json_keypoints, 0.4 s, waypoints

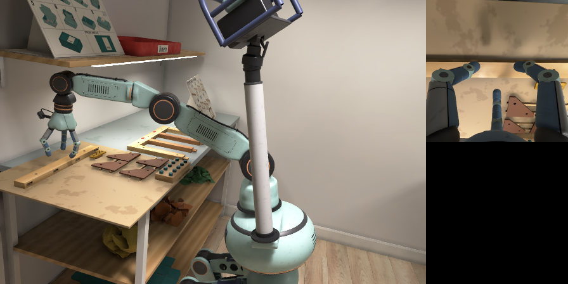R 651 189 67, 7 1 -100, -48 -88 -4, 69, tips 0 -43 147, 37 21 146, -37 21 147. Base. Camera -146 1157 534, 23 -92 -31, -95 -28 12
{"arm": {"points": [643.3, 188.3, 186.9, 672.7, 228.1, 68.8, 630.1, 150.2, 65.4], "thumb": [0.0, -42.6, 146.5], "index": [36.6, 21.1, 146.5], "middle": [-36.9, 21.1, 146.9]}, "base": [0.0, 0.0, 0.000]}

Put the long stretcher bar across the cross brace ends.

{"arm": {"points": [650.5, 187.9, 145.6, 679.9, 227.8, 27.5, 637.3, 149.8, 24.1], "thumb": [0.0, -42.4, 146.3], "index": [36.9, 21.3, 146.5], "middle": [-36.5, 21.0, 146.8]}}
